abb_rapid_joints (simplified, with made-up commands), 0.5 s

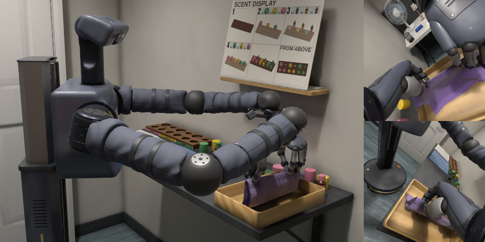R joints 78 40 -63 79 114 -101 -78, 520 -191 905, 0 0 -100, -52 85 0, 0, tips 16 48 120, 18 62 126, 4 60 125, -12 55 122, -28 56 109. L joints 87 1 -76 55 84 -62 -7, 646 -114 905, 0 0 -100, -52 85 0, 0, tips 16 -44 122, 22 -58 126, 3 -55 125, -12 -50 122, -28 -51 109. Torso joints 565. Base. Camera 206 -1251 1342, 9 97 -24, 100 -9 1
T_ROB_R: MoveAbsJ [77.6,40.2,-63.1,78.8,114.2,-101.1,-77.8], v10, fine, tool0;
T_ROB_R: g_MoveTo 0.0;
T_ROB_R: Set_thumb [16.1,47.8,120.2];
T_ROB_R: Set_index [18.1,62.0,125.5];
T_ROB_R: Set_middle [3.8,59.8,125.1];
T_ROB_R: Set_ring [-12.5,54.9,121.9];
T_ROB_R: Set_little [-28.1,56.1,109.3];
T_ROB_L: MoveAbsJ [87.1,1.3,-76.4,54.6,84.0,-62.3,-7.3], v10, fine, tool0;
T_ROB_L: g_MoveTo 0.0;
T_ROB_L: Set_thumb [16.4,-43.9,122.3];
T_ROB_L: Set_index [22.3,-57.9,126.2];
T_ROB_L: Set_middle [3.2,-55.0,124.8];
T_ROB_L: Set_ring [-12.2,-49.9,121.9];
T_ROB_L: Set_little [-27.7,-51.2,109.3];
Set_torso [565.3];
Set_base [0.0,0.0,0.0];

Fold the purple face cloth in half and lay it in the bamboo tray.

T_ROB_R: MoveAbsJ [82.3,38.8,-62.4,81.9,117.6,-102.2,-70.4], v150, fine, tool0;
T_ROB_R: Set_thumb [21.0,76.8,100.9];
T_ROB_R: Set_index [20.0,35.6,114.2];
T_ROB_R: Set_middle [4.4,48.4,119.5];
T_ROB_R: Set_ring [-12.2,54.8,122.0];
T_ROB_R: Set_little [-28.0,56.1,109.3];
T_ROB_L: MoveAbsJ [90.7,6.2,-74.2,61.5,85.4,-67.3,-4.3], v150, fine, tool0;
T_ROB_L: Set_thumb [21.3,-80.6,99.0];
T_ROB_L: Set_index [19.2,-31.3,113.7];
T_ROB_L: Set_middle [5.2,-43.8,118.6];
T_ROB_L: Set_ring [-12.2,-50.7,121.9];
T_ROB_L: Set_little [-27.6,-51.1,109.3];
